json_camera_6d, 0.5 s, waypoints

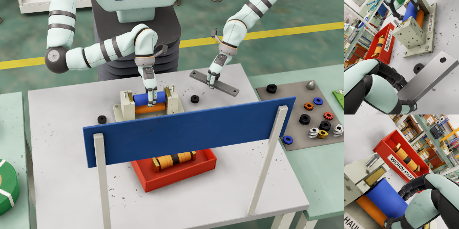R -76 -57 1654, -11 68 73, 24 73 -64, 45, tips 13 11 104, 18 68 105, 4 70 105. L 144 -114 1735, -5 67 74, 51 -62 60, 25, tips 12 -17 104, 17 -54 106, 4 -55 105. Base. Camera 1263, 5 -67 -74
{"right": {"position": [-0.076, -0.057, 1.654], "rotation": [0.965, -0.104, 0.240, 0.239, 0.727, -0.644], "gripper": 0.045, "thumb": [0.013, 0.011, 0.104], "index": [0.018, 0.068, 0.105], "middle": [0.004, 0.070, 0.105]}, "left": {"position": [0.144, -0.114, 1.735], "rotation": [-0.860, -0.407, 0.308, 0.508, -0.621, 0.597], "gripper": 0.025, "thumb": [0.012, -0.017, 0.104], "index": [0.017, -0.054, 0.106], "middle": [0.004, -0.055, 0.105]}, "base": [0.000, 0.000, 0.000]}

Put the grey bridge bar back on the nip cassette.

{"right": {"position": [-0.103, -0.084, 1.609], "rotation": [0.927, -0.181, 0.328, 0.359, 0.677, -0.642], "gripper": 0.046, "thumb": [0.013, 0.010, 0.104], "index": [0.018, 0.069, 0.105], "middle": [0.003, 0.069, 0.105]}, "left": {"position": [0.077, -0.134, 1.668], "rotation": [-0.966, -0.216, 0.143, 0.255, -0.691, 0.677], "gripper": 0.010, "thumb": [0.014, -0.042, 0.097], "index": [0.017, -0.037, 0.099], "middle": [0.004, -0.046, 0.102]}, "base": [0.001, 0.000, 0.000]}
